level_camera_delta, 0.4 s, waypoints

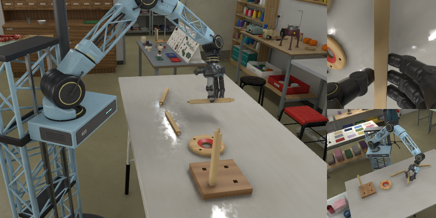R 269 616 1428, 4 89 -45, 47 39 79, 16, tips 0 -22 176, 30 16 179, 0 18 178, -30 19 178. Camera 1683, 1 43 90, 100 -3 0

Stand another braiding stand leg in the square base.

R505491385467463524485t500521492i500487496m500489496r500489496
